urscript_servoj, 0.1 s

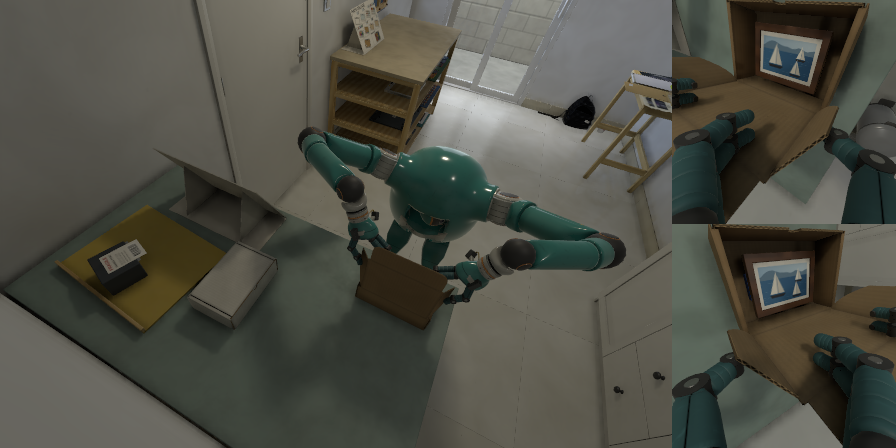R joints 149 75 -92 100 -54 66 149, 539 -86 1031, 18 49 -85, 4 86 51, 68, tips 0 -45 146, 12 41 147, -12 41 147. L joints 146 79 -89 102 -56 67 152, 536 111 1031, 21 -49 -85, -9 85 -52, 68, tips 0 45 145, 12 -40 146, -12 -40 146. Torso joints 325. Base. Camera 1077 12 1794, -61 -25 -75, -46 88 7
servoj([2.5948, 1.3133, -1.6129, 1.7422, -0.9403, 1.1488, 2.6059]) # right
rq_move(117) # right
set_thumb([0.000, -0.045, 0.146]) # right
set_index([0.012, 0.041, 0.147]) # right
set_middle([-0.012, 0.041, 0.147]) # right
servoj([2.5494, 1.3874, -1.5537, 1.7888, -0.9847, 1.1670, 2.6591]) # left
rq_move(117) # left
set_thumb([0.000, 0.045, 0.145]) # left
set_index([0.012, -0.040, 0.146]) # left
set_middle([-0.012, -0.040, 0.146]) # left
set_torso([0.325])
set_base([0.000, 0.000, 0.0000])

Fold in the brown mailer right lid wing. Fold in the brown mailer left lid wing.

servoj([2.4594, 1.4233, -1.5260, 1.7868, -0.7769, 1.0056, 2.4554]) # right
rq_move(147) # right
set_thumb([0.000, -0.040, 0.145]) # right
set_index([0.012, 0.040, 0.147]) # right
servoj([2.4308, 1.4975, -1.4920, 1.8322, -0.8158, 1.0063, 2.5015]) # left
rq_move(123) # left
set_thumb([0.000, 0.042, 0.145]) # left
set_index([0.012, -0.041, 0.146]) # left
set_middle([-0.012, -0.042, 0.146]) # left
set_base([0.000, 0.000, -0.0001])
